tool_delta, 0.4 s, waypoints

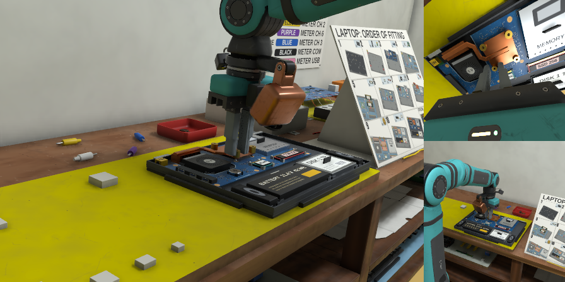R 65 230 816, 0 100 0, 78 0 63, 18. Camera 1086, 3 27 96, 100 -10 0

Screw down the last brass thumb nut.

R500500500500500515482
